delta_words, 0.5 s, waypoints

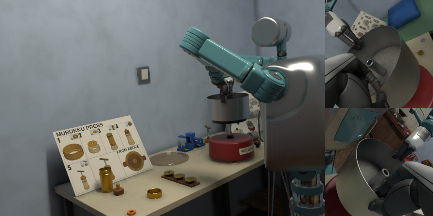R 346 220 1769, 0 100 -1, -33 -1 -95, 0, tips 15 41 124, 20 51 126, 5 53 125. L 278 232 1578, 0 100 0, -32 0 -95, 0, tips 18 -37 108, 19 -50 108, 6 -45 63. Base. Camera 528, -1 14 99, 100 10 0

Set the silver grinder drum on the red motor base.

R right 1 down 58 near 1 tipaway 0t503525489i499483492m500491495 L right 1 down 59 near 1 tipaway 0t500485491i504515487m500500500
